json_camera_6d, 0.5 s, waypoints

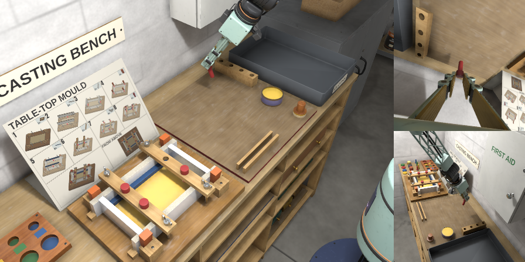R 46 -261 1421, -47 47 75, -39 65 -65, 24. Camera 996, 0 -72 -70
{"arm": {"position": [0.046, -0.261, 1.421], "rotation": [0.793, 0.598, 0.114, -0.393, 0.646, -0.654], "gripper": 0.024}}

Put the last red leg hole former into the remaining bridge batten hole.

{"arm": {"position": [0.009, -0.144, 1.264], "rotation": [0.786, 0.618, 0.009, -0.474, 0.613, -0.632], "gripper": 0.018}}
